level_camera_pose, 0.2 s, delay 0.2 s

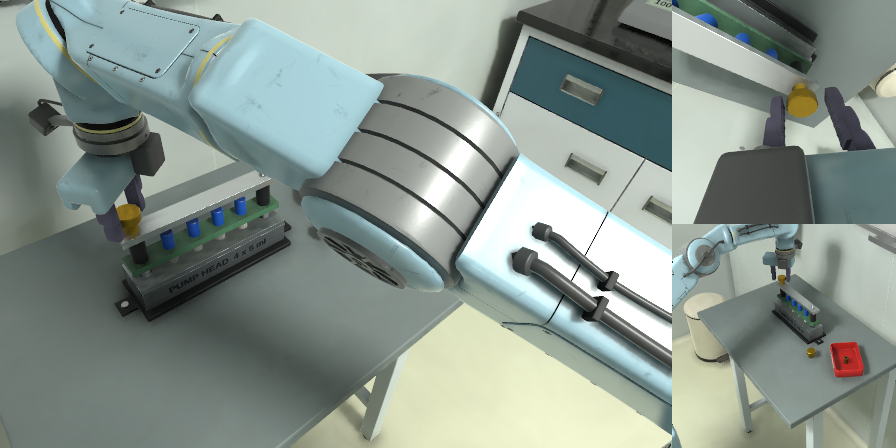R -203 378 406, 0 100 0, -15 0 -99, 41. Camera 527, 6 69 72, 100 -8 0
R449594352500600500485500401041

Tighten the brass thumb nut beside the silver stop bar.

R446594351498600501563502423041
